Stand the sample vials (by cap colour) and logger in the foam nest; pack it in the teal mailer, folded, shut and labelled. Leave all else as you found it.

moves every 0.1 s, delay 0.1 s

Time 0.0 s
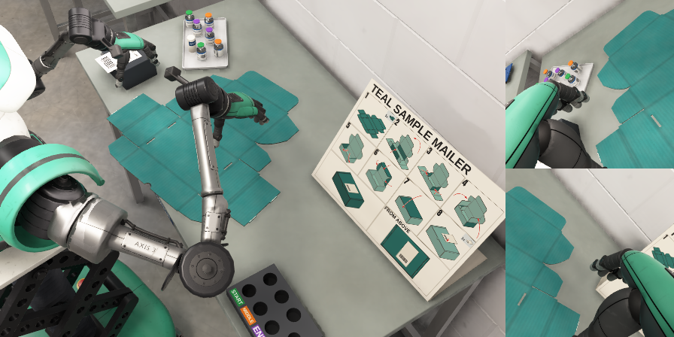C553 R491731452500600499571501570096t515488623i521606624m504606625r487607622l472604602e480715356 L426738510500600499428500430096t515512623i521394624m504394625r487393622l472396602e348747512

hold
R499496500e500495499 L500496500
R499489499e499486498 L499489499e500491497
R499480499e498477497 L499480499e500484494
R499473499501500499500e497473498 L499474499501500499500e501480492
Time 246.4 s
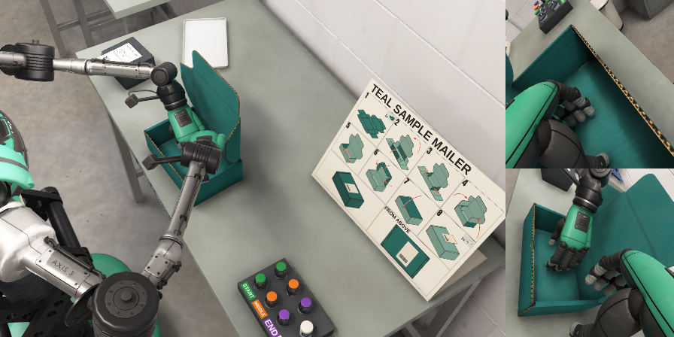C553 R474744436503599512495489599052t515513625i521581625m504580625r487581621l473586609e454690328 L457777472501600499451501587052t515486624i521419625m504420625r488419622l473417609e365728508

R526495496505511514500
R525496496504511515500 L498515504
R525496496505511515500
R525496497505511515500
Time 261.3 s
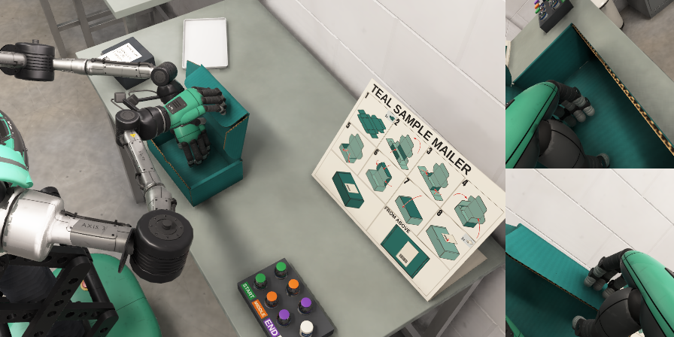C553 R474733468551578536564438545042t515521624i521576625m504579625r488573621l473575609e463699360 L457777473501600500450501587052t515486624i521420625m504420625r488419622l473417609e365728508

R495481496500500499500i500494500m500494500 Li501497501
R496479497 Lm500501501
R497478498500500500500
R496477497499500501500i500501500e502489499
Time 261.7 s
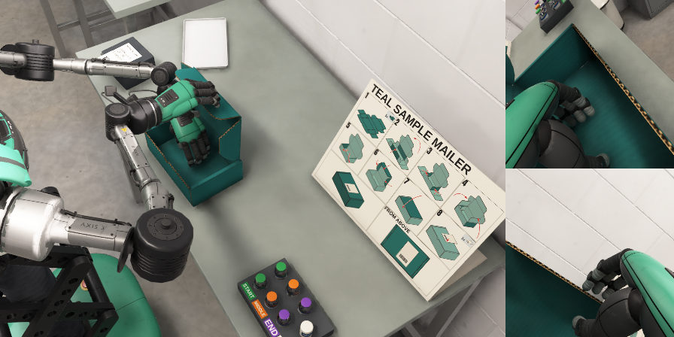C553 R471724466552577537563436544035t515521624i521569625m504573625r488573622l473575609e463696359 L457777473501600499450502587052t515487624i521420625m504420625r488419622l473417609e364728508

R495477496497500503500i500503500e503485499
R494477496496500505500e503485500
R495479497497500505500e502488500
R497488499498500503500
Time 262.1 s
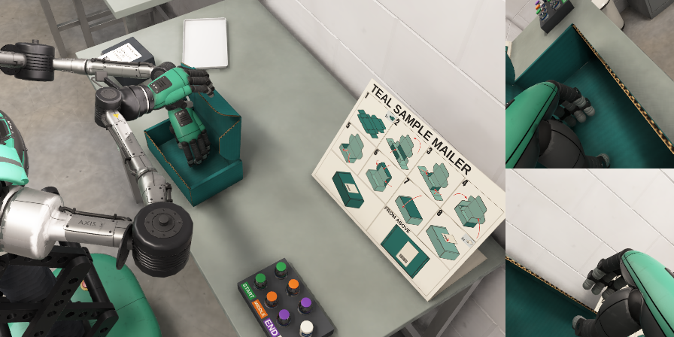C553 R468714464548581534566441546036t515521624i521572625m504573625r488573622l473575609e464691358 L457777473502600499450502587052t515487624i521420626m504420625r488419622l473417609e364728508

R500496500
Lm500500501
Lm500499500
R504502499499501501500t500497500i500503500m500502500r500503500l500503500
R514503487496503506500t500492500i500509500m500508500r500509500l500509500
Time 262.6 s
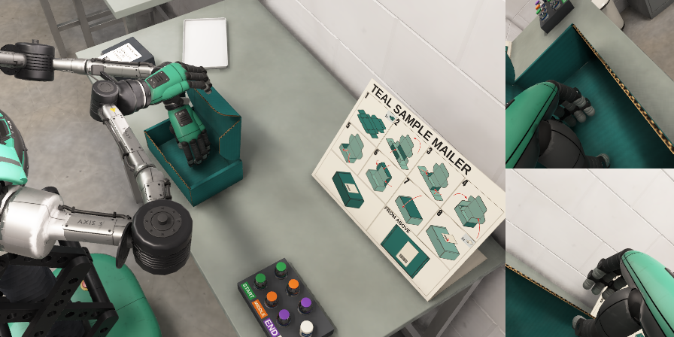C553 R468712464547582533567443547036t515521624i521572625m504573625r488573622l473575609e465689358 L457777473502600499450502587052t515487624i521420626m504420625r488419622l473417609e364728508

R525504473494506512500t500487500i500514500m500513500r500514500l500514500 Lt499503500i500497500
R531504464492507514500t500484500i500516500m500516500r500516500l500512499e495489465
R531505463492507515500t500482500i500516500m500517500r500516500l500511497e493488466
R531505464492507515500t500483500i500515500m500516500r500513500l500509496e492490469 Lt499503501
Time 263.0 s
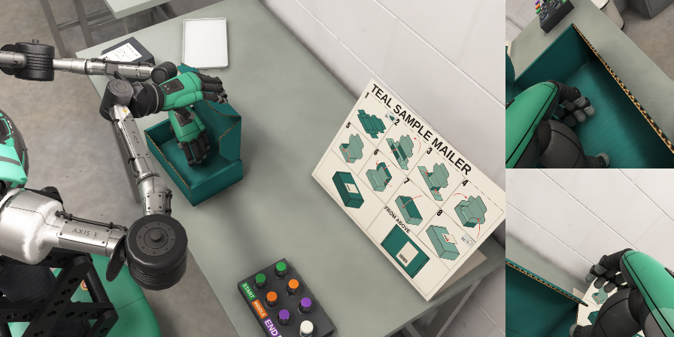C553 R475714453537590523577456545063t515508625i521587626m504586625r488587622l472590609e463686349 L457777473501600499450502587052t515486624i521419625m504419625r488419622l473417609e364728508

R530506464492507514500r500510500e491492472 L496512502
R529509463492506513500l499507497e490494473 L492496501501497502500m500500501
R528512463493504511500l499506497e488496472 L487476501501494501500
R524517461495502508500e485498470 L487455499500493500500t501500500i500501500m500501500
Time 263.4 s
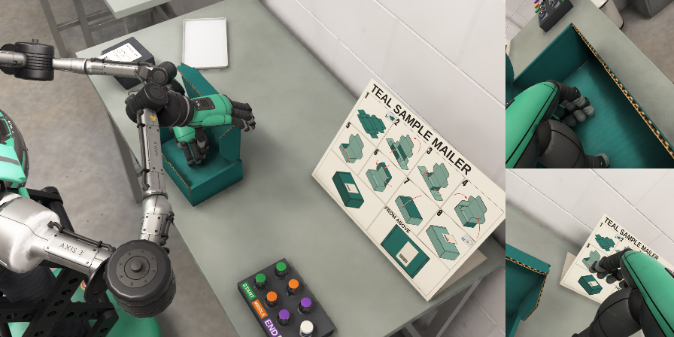C553 R487717436519598510589479541095t515492624i521602626m504602625r488602622l473597606e459683336 L456777473500600500449500586055t514488625i521417626m504419625r488419622l473417609e363727509

R520521458497500505500 L486447499500494500500t501498500i500502500
R518526456498499504500 L485452503499494500500i500502500
R518527456498498503500 L484460509497493500500i500502500
R519529457498497502500 L482473518495490500500
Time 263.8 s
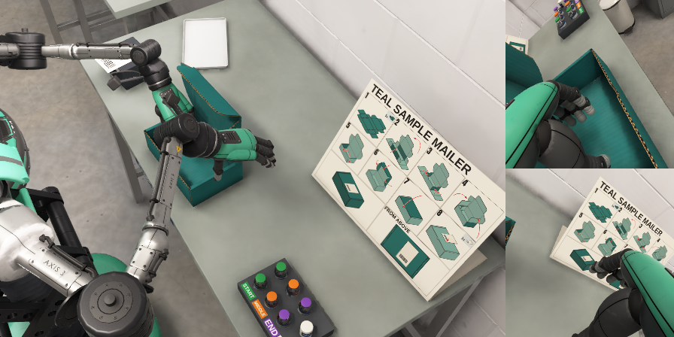C553 R496726419510599505591489541095t515491624i521602626m504602625r488602622l473599605e451683322 L450757474501600500441501580053t515487625i521419626m504420626r488419622l473417609e357724515

R519529458499497502500 L480483525495486500500
R518529457499498502500 L478488528494484499500
R518528457499498502500 L477489528494483499500
R518528457499498503500 L478489528494483499500
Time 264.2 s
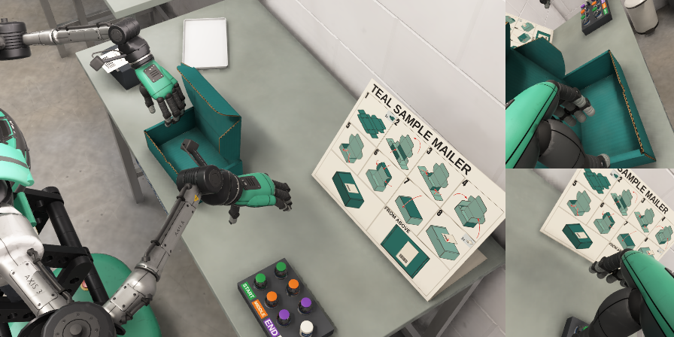C553 R503738400506600503589493545095t515491624i521602626m504602625r488602622l473599605e441682311 L442749483503600493426507567052t515487625i521420626m504420626r488419622l473417609e344720521

R518529457499497503500 L479489528494483499500
R518529456498497502500 L479489528493484499500
R518527458498498502500 L478489528493484499500
R514522467499499502500 L478489528494483499500
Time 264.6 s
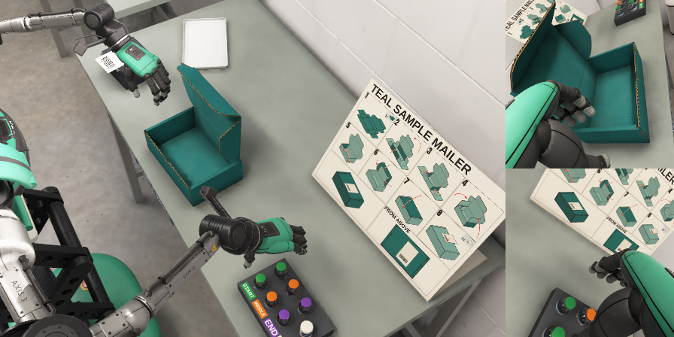C553 R511750381502600501587498549095t515491624i521602626m504602625r488602622l473599605e435680306 L433744495507599484412514546052t515487625i521420626m504420626r488419622l473417609e326714524

R509515477500499501500 L479490526495484500500
R505507488 L487493516497491500500
L496498505499497500500
hold
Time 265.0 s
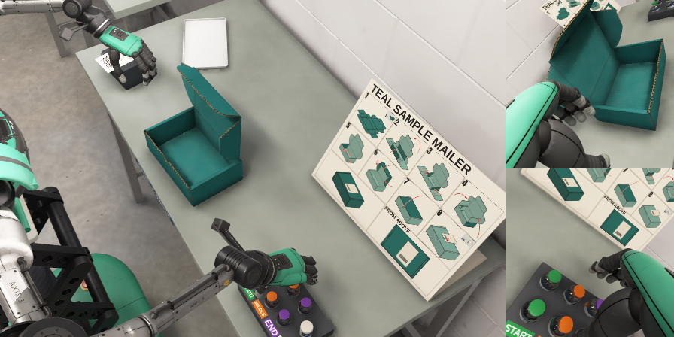C553 R515757370500600501586500550095t515491624i521602626m504602625r488602622l473599605e434680305 L425739505512597479405517526052t515487625i521420626m504420626r488419622l473417609e313702526

hold
hold
hold
R499499500
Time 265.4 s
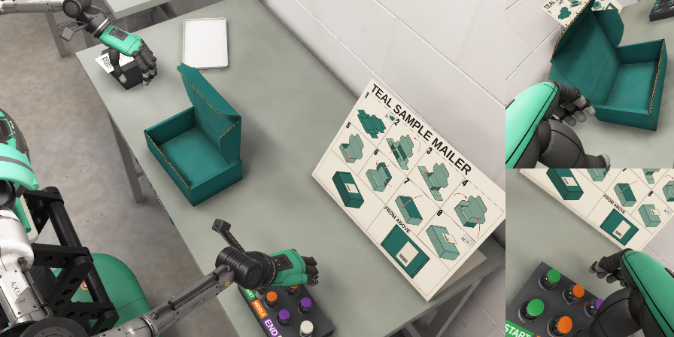C553 R515757370500600500586500550095t515491624i521602626m504602625r488602622l473599605e434680305 L425740505512597479405517525052t515487625i521420626m504420626r488419622l473417609e313702526

R498499500
R498499499
hold
hold
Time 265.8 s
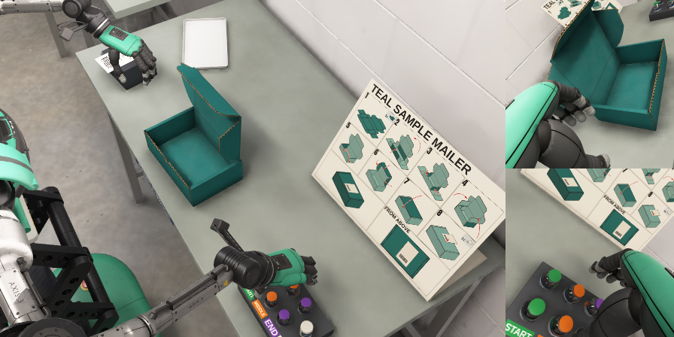C553 R514757370500600500586500550095t515491624i521602626m504602625r488602622l473599605e434680305 L425740505512597479405517525052t515487625i521420626m504420626r488419622l473417609e313702526

hold
R501512501
R502524502
R502527502
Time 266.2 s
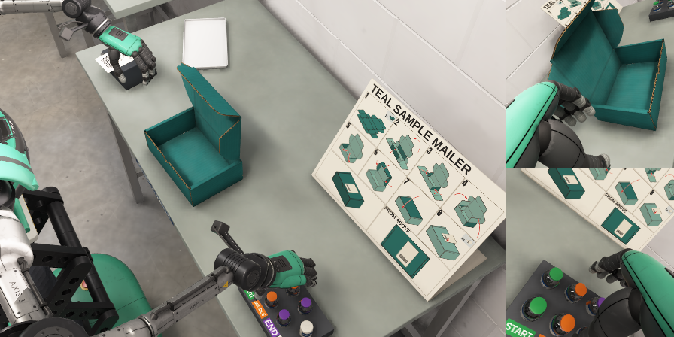C553 R514760370500600500586500550095t515491624i521602626m504602625r488602622l473599605e434681305 L425740505512597479405517525052t515487625i521420626m504420626r488419622l473417609e313702526

R501523500
R500520500
R499518500 L499499500
R499511500
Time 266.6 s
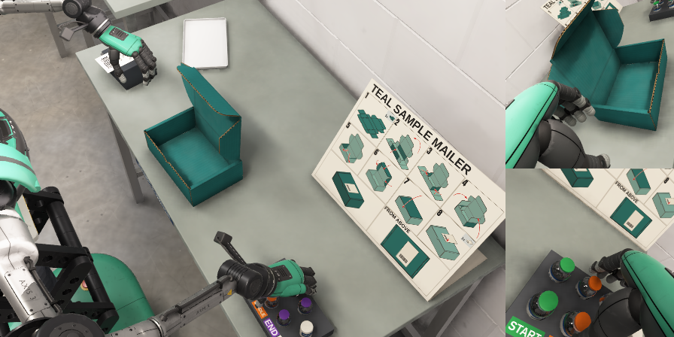C553 R515770371500600500586500550095t515491624i521602626m504602625r488602622l473599605e437683308 L425740505512597479405517525052t515487625i521420626m504420626r488419622l473417609e313702526

hold
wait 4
R501499500
L500500500
hold
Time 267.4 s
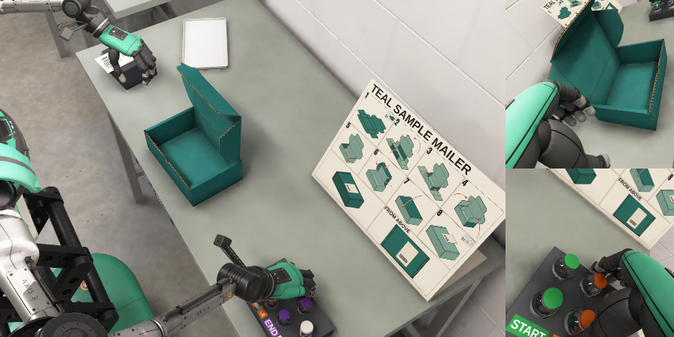C553 R515772370500600500586500550095t515491624i521602626m504602625r488602622l473599605e438684308 L425740505512597479405517525052t515487625i521420626m504420626r488419622l473417609e312702526

hold
R500500500t500505500i500498500m500495500r500496500l500495502
hold
Rt500505500i500496500m500495500r500496500l500495502
Rt500505500i500496500m500495500r500496500l499494501
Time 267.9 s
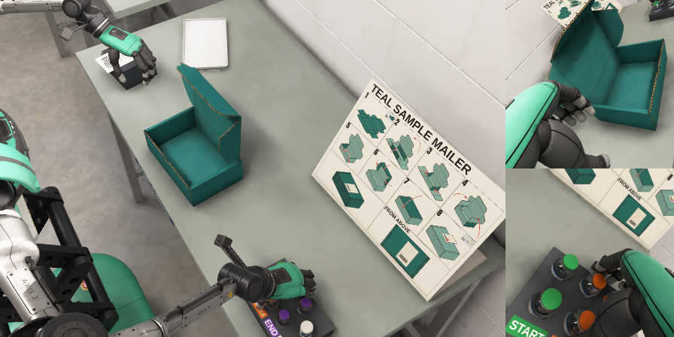C553 R515772371500600500586500550088t515496624i521599626m504598625r488599622l473592608e438684308 L425740505512597479405517525052t515487625i521420626m504420626r488419622l473417609e312702526

Rt500505500m500495500r500496500l499495501
Rt500505500i500497499m500495500r500496500l499502499
Rt501500500i500497499m500495500r500496500
Rt500499500i500496500m499500500r500496500
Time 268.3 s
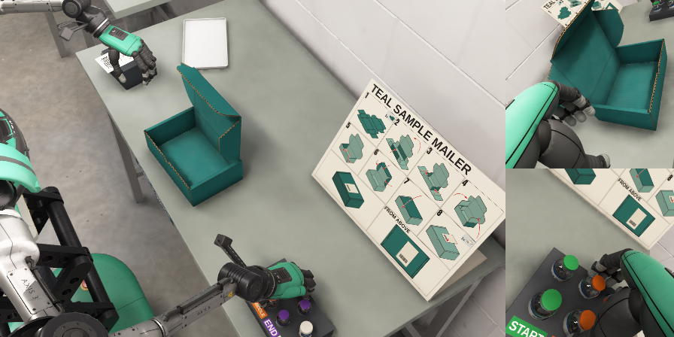C553 R515772371500600500586500550078t515501624i521595626m504593625r488594622l474585610e438684308 L425740505512597479405517525052t515487625i521420626m504420626r488419622l473417609e312702526

R500500499i500494500r500496500
Rt500506500i500496500m500499500r500495500
Rt501519501i500491501m500495500l499503499
Rt502533498i500484501m501491500l499502499
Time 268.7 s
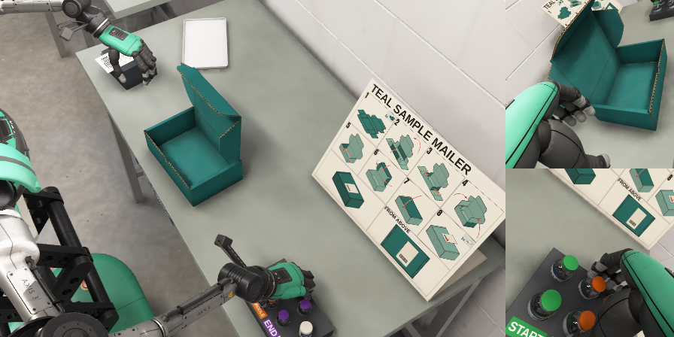C553 R515772371500600500586500550077t515500624i521591625m504592625r488589622l474587610e438684308 L425740505512597479405517525052t515487625i521420626m504420626r488419622l473417609e312702526

Rt502542494i499477499m500488499
Ri499476499
Rt502540493i499474498m501487498r500498500l499502499
hold
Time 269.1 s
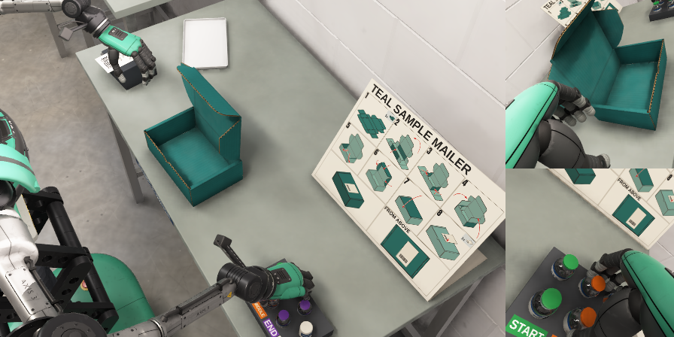C553 R515771370500600500586500550071t515505625i521591625m503591625r488587622l474586610e438684308 L425740505512597479405517525052t515487625i521420626m504420626r488419622l473417609e312702526

Rt503540493m501487499
hold
R501501500500500500500
hold
hold
hold
hold
hold
hold
Ri498475498
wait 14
Rm502487499
hold
hold
hold
hold
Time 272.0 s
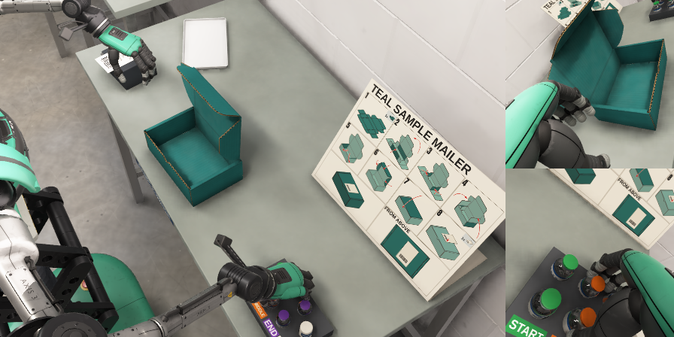C553 R515771370500600500586500550071t515505625i521591625m504590625r488585622l474586610e438684308 L425740505512597479405517525052t515487625i521420626m504420626r488419622l473417609e312702526

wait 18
Rt503540493
hold
hold
hold
hold
hold
hold
hold
hold
Ri498474498
hold
R500499501
R500484500m501488499
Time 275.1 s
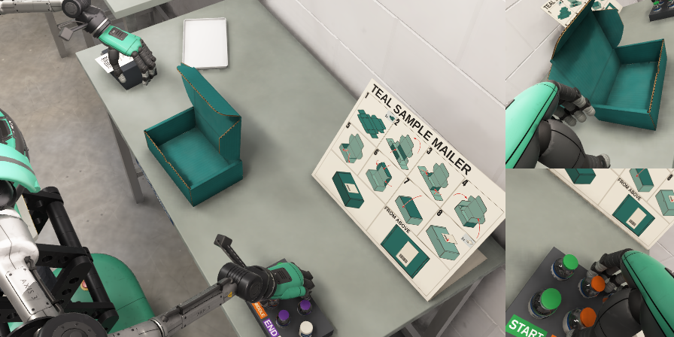C553 R515771370500600500586500550071t515505625i521591625m504590625r488585622l473587610e438684308 L425740505512597479405517525052t515487625i521420626m504420626r488419622l473417609e312702526

R501465500
R500452500m501487498
R498451502i498474498
R493459508500499500500
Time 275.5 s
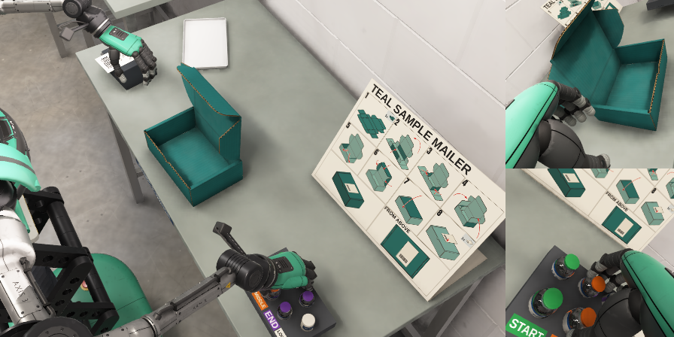C553 R515757370500600500586500550071t516505625i521591625m504591626r488585622l473587610e435681306 L425740505512597479405517525052t515487625i521420626m504420626r488419622l473417609e313702526

R487468516
R478480528501498501500
R470490538502498501500
R465496544502497500500
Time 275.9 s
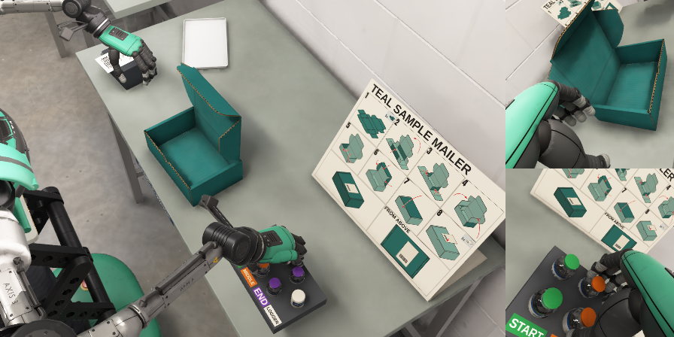C553 R508746379499600501585500552071t516505625i521591625m503591626r488585622l473587610e432678304 L425740505512597479405517525052t515487625i521420626m504420626r488419622l473417609e312702526

R464497544502497500500
R464496544502497501500
R464496544502497501500
R465497545502498500500t502539493e520507516
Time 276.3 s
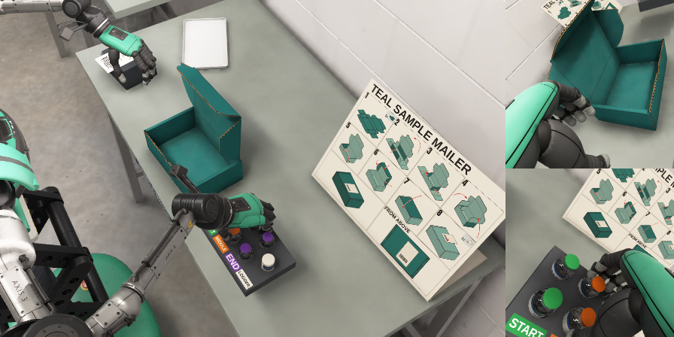C553 R493745398499600504583499555071t516505625i521591625m503591625r488585622l473587610e436681307 L425740505512597479405517525052t515487625i521420626m504420626r488419622l473417609e313702526

R465498545502498500500
R466496545501498500500
R465499545
R466498546
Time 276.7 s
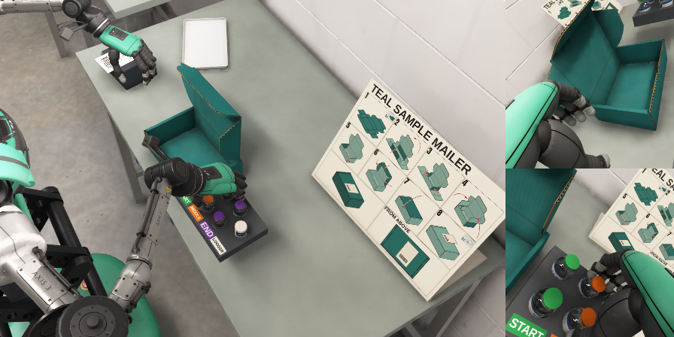C553 R479744418499600506582498557071t516505625i521591625m503591625r488585622l473587610e445684315 L425740505512597479405517525052t515487625i521420626m504420626r488419622l473417609e312702526

R467499546m502487498e528513543
R467499546
R467498547
R466499547
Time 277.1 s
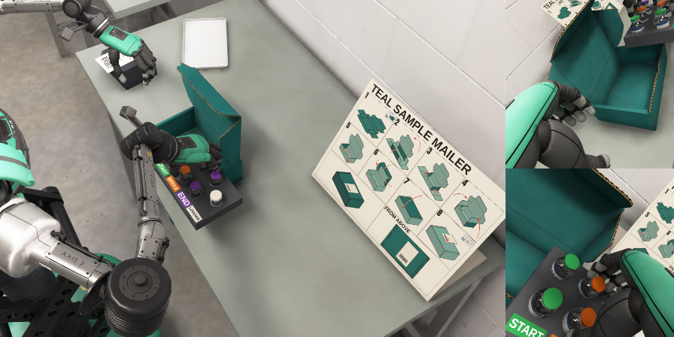C553 R465744438498600506582498557071t516505625i521591625m504591625r488585622l473587610e457691333 L425740505512597479405517525052t515487625i521420626m504420626r488419622l473417609e313702526

R466499546t501539493e513513558
R467499545e508509558
R470498545e504507556
R483499539e500505545
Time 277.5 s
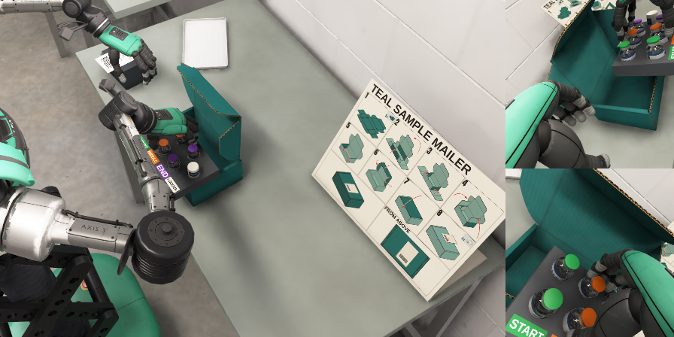C553 R451744458498600506582498557071t515505625i521591625m504591625r488585622l473587610e463696358 L425740505512597479405517525052t515487625i521420626m504420626r488419622l473417609e312702526

R499502532e499503530
R515503525501500500500e499500517
R523504520t502539493
R518501511
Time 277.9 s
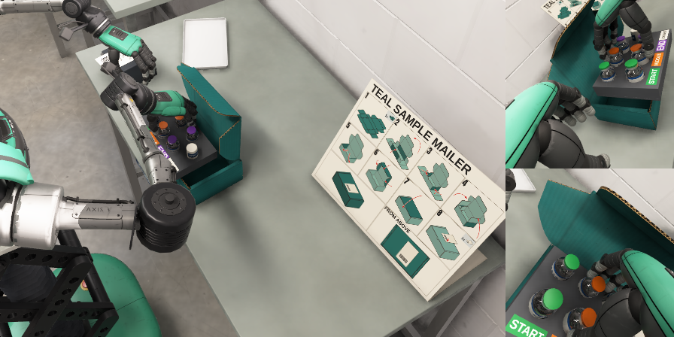C553 R452746471498600506582498557071t515505625i521591625m504591625r488585622l473587610e463698373 L425740505512597479405517525052t515487625i521420626m504420626r488419622l473417609e312702526

hold
R501499500
R500499499t503539493
hold
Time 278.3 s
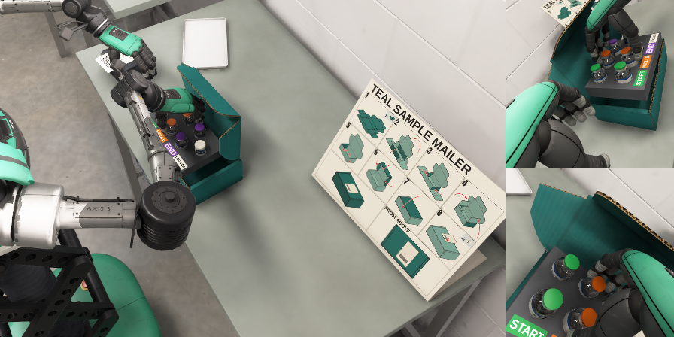C553 R455746473498600506582498557071t515505625i521591625m504591625r488585622l473587610e463698374 L425740505512597479405517525052t515487625i521420626m504420626r488419622l473417609e312702526

hold
hold
hold
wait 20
R504505501496500498500
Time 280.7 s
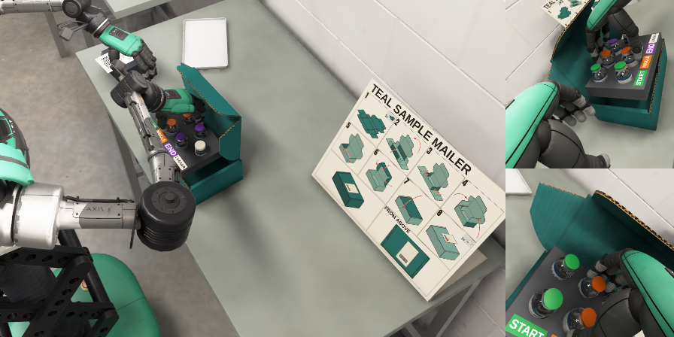C553 R455746473499600507582497557071t515505625i521591625m504591625r488585622l473587610e463698374 L425740505512597479405517525052t515487625i521420626m504420626r488419622l473417609e312702526

R508511501494501496500
R506514501495501497500
R502515500
R500516499
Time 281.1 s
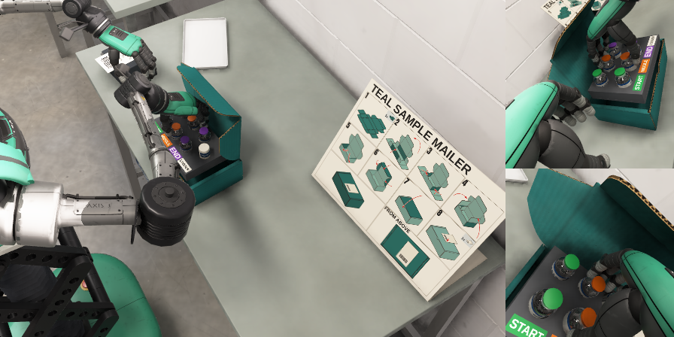C553 R458751473502600500582498557071t515505625i521591625m504591625r488585622l473587610e462699377 L425740505512597479405517525052t515487625i521420626m504420626r488419622l473417609e312702526

R500517499
R500519500
R500521500e497506501
R499522500e497506501
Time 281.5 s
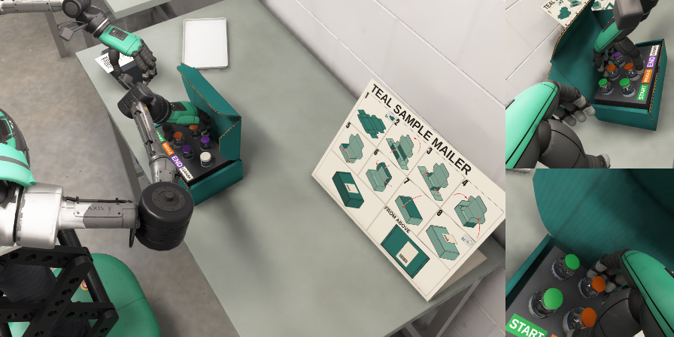C553 R458760473502600500582498557071t515505625i521591625m504591625r488585622l473587610e461702377 L425740505512597479405517525052t515487625i521420626m504420626r488419622l473417609e312702526

R500520500e497507501
R499512500
R500502500
hold
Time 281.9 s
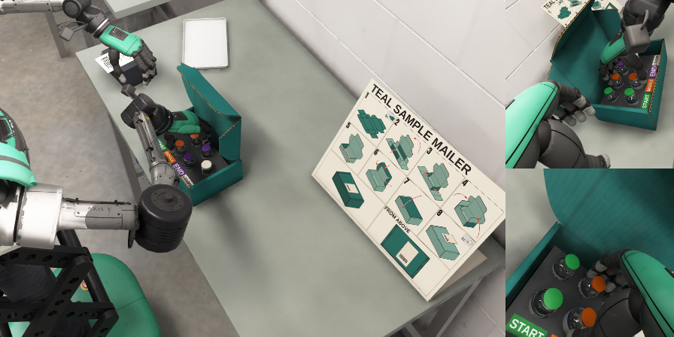C553 R458767473502600500582498557071t515505625i521591625m504591625r488585622l473587610e460705377 L425740505512597479405517525052t515487625i521420626m504420626r488419622l473417609e312702526

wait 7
R500500500
R499502500501499501500
R499504500502499501500
R499504500502499501500
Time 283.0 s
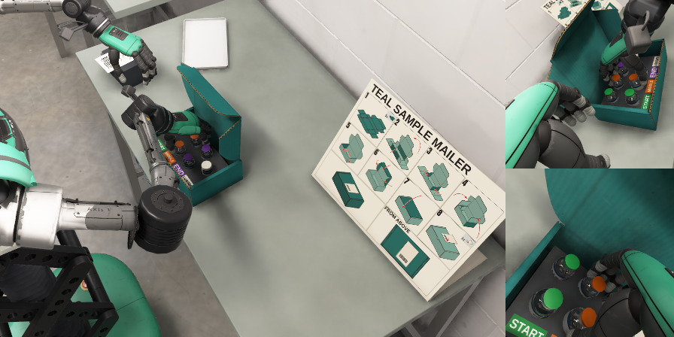C553 R458768473501600501582498558071t515505625i521591625m504591625r488585622l473587610e460705377 L425740505512597479405517525052t515487625i521420626m504420626r488419622l473417609e312702526

R499504500
R500504500
R500504500
R500504499
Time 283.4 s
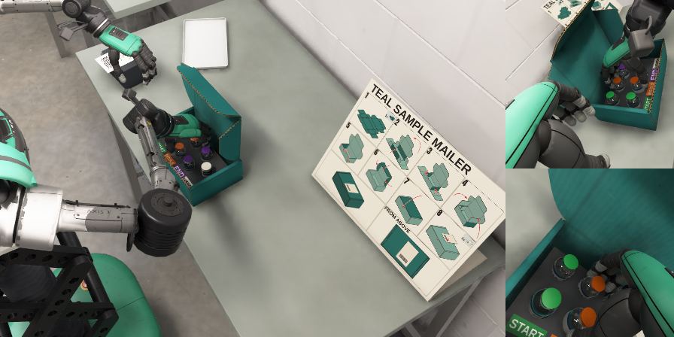C553 R458770473500600502581498558071t515505625i521591625m504590625r488585622l473587610e459707376 L425740505512597479405517525052t515487625i521420626m504420626r488419622l473417609e312702526

R499504499
R499505499
R500500500
R500499499
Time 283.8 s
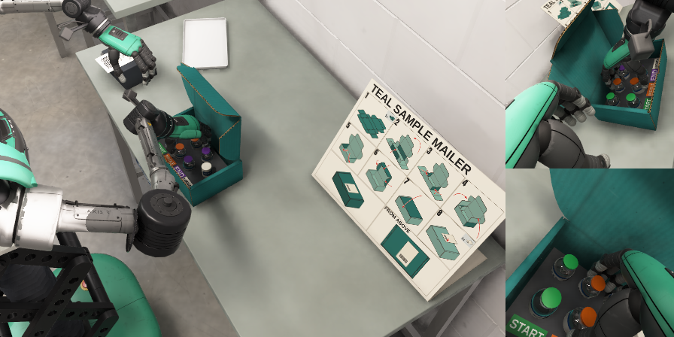C553 R457771474500600502581498558071t515505625i521591625m504591625r488585622l473587610e459707376 L425740505512597479405517525052t515487625i521420626m504420626r488419622l473417609e312702526

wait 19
Rt502539493
hold
hold
hold
hold
hold
hold
hold
hold
R500502500 L506498506494495500500
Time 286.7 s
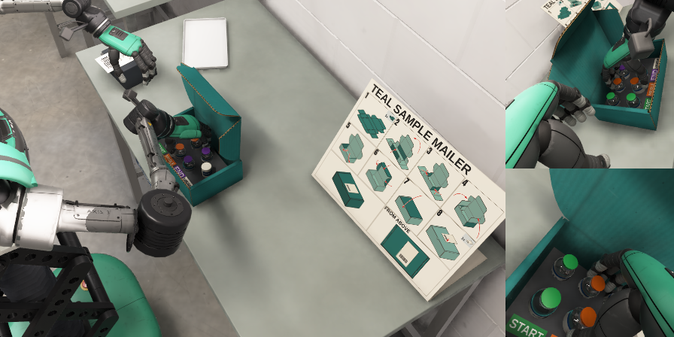C553 R458771473500600502581499558071t515505625i521591625m504591625r488585622l473587610e459707376 L425740505512597479405517525052t515487625i521420626m504420626r488419622l473417609e312702526

R500504500 L513497513489491500500
R499504499 L516496517486489500500
Rm502487499 L516497517486489500500
R500504499 L515497516486488500500
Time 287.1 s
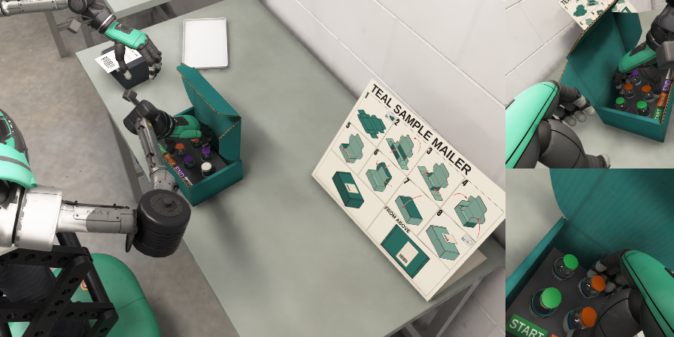C553 R457771473500600502581498558071t515505625i521591625m504591625r488585622l473587610e459707376 L429738509515594468403520513052t515487625i521420626m504420626r488419622l473417609e315706525

L515497516486488500500
L515497516487489500500
L516497516487489499500
L519498517487488499500
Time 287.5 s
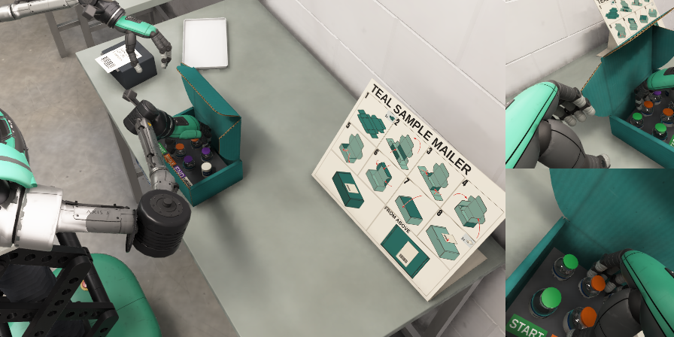C553 R458771473500600502581498558071t515505625i521591625m504591625r488585622l473587610e459707376 L436737515521585452402519492052t515487625i521420626m504420626r488419622l473417609e320711524

L523499519487488498500
L529501521487488497500
L535502523487488495500
L538503523488488495500
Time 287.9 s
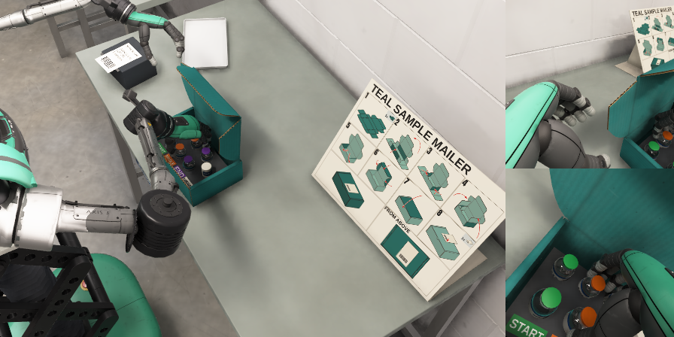C553 R458771473500600502581498558071t515505625i521591625m504591625r488585622l473587610e459707376 L446736523532574440406518472052t515487625i521420626m504420626r488419622l473417609e327717523

L537505521488488495500
L533506513490490496500
L528508503491492499500
L521510488493495502500
